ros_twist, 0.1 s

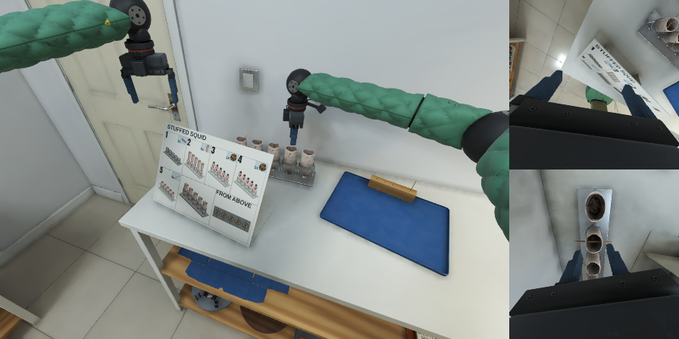R 895 -146 182, -1 0 -100, -100 9 1, 44. L 806 300 374, 0 0 -100, 0 -100 0, 110. Base. Camera 153 2 634, 77 0 -63, 0 -100 0

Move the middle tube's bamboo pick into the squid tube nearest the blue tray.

right_twist: {linear: {x: 0.012, y: 0.031, z: 0.000}, angular: {x: -0.01, y: 0.01, z: 0.75}}
right_gripper: {position: 0.041}
left_twist: {linear: {x: 0.000, y: 0.000, z: 0.000}, angular: {x: 0.00, y: 0.00, z: 0.00}}
left_gripper: {position: 0.110}
cmd_vel: {linear: {x: 0.000, y: 0.000}, angular: {z: 0.00}}
